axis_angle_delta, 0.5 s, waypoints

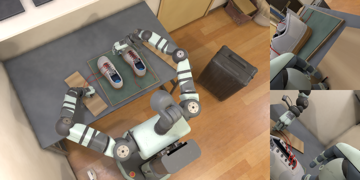R 622 -66 933, 3 30 -95, 24 92 30, 9, tips 12 24 105, 13 54 106, 5 36 63, -8 34 56. L 501 195 783, 0 1 -100, -10 100 1, 5, tips 12 -27 104, 13 -52 105, 5 -37 61, -8 -34 54. Base. Camera -30 280 2260, 27 -23 -94, -51 -86 6

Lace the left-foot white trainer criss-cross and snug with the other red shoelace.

right position: 0.0 -0.1 0.0; rotation: 0.90 -0.42 0.07 0.1; gripper: 0.9; thumb: 0.0 0.0 0.0; index: 0.0 0.0 0.0; middle: 0.0 0.0 0.0; ring: 0.0 0.0 -0.1
left position: 0.2 0.2 1.2; gripper: 0.5; thumb: 0.0 0.0 0.0; index: 0.0 0.0 0.0; middle: 0.0 0.0 0.0; ring: 0.0 0.0 0.0
base: 0.0 -0.1 0.0
